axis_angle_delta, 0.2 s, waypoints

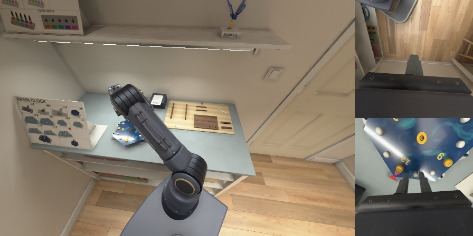R 611 -302 68, 0 -1 -100, 30 96 -1, 26. L 172 380 251, 1 0 -100, -48 88 0, 0. Base. Head -54 49. Camera 19 -63 686, 39 -53 -75, -81 -59 0

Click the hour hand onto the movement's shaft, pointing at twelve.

right position: -2.5 -1.5 1.0; rotation: 0.00 0.00 -1.00 13.0
left position: 0.0 0.0 0.0; rotation: 0.67 0.00 -0.74 0.4
base: 0.0 0.0 0.0
head: 0.1 0.0
